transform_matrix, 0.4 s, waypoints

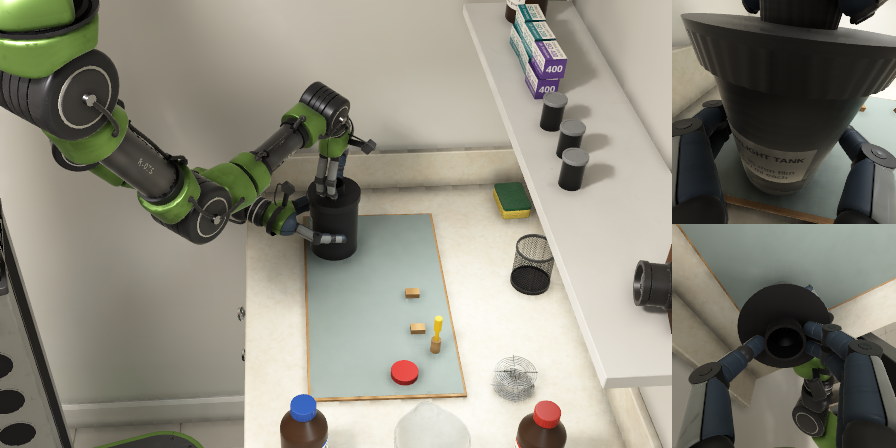R 568 133 176, -2 -1 -100, -61 -79 2, 42, tips 0 -29 145, 12 30 146, -12 30 147. L 569 133 77, 96 -14 -22, -14 -99 0, 95, tips 0 58 146, 12 -54 147, -12 -54 147. Base. Camera 104 -1242 1304, 25 72 -65, 95 -32 1
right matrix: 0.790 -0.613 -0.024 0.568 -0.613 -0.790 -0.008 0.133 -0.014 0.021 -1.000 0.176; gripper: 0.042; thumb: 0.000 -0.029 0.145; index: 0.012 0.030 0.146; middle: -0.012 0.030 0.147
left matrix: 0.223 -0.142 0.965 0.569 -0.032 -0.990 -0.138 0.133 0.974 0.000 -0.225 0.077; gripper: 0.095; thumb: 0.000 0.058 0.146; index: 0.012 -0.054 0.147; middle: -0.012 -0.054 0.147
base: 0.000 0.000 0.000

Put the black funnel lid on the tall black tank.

right matrix: 0.969 0.246 -0.010 0.569 0.246 -0.969 -0.026 0.133 -0.017 0.023 -1.000 0.176; gripper: 0.045; thumb: 0.000 -0.031 0.145; index: 0.012 0.032 0.146; middle: -0.012 0.032 0.147
left matrix: 0.231 -0.142 0.963 0.570 -0.032 -0.990 -0.139 0.133 0.973 0.001 -0.233 0.077; gripper: 0.081; thumb: 0.000 0.028 0.145; index: 0.012 -0.030 0.146; middle: -0.012 -0.029 0.146
